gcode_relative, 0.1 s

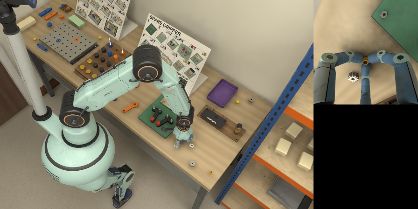R 283 -335 0, 0 0 -100, 99 15 0, 11, tips 0 -14 133, 11 7 133, -12 6 133. Base. Camera -305 -655 1322, 43 35 -83, 64 -77 0

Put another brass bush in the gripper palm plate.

G91 G1 X1.7 Y1.9 Z12.9 A0.0 B0.0 C0.0 S0.0
